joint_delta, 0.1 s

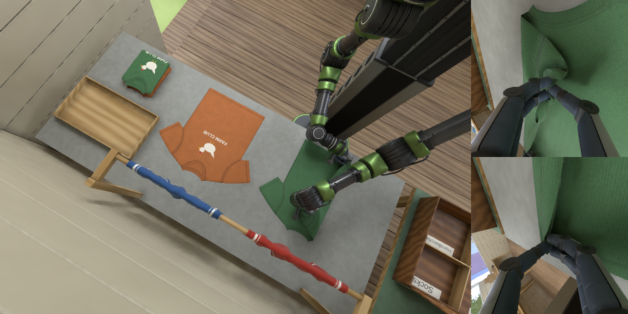R joints -17 -26 100 88 -71 75, 259 37 30, 0 68 -73, 0 -73 -68, 0, tips 0 -7 145, 12 5 147, -12 6 146. L joints -34 34 49 4 -80 123, 562 -30 39, 0 58 -82, 0 -82 -58, 0, tips 0 6 146, 12 -5 147, -12 -6 147. Torso joints 709. Base. Camera 778 -353 1157, -23 -7 -97, -48 87 5

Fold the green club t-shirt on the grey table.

R515503481520479480501t500526485i500481490m500481490 L493514460493524502500t500474484i500522488m500520489 B500500500
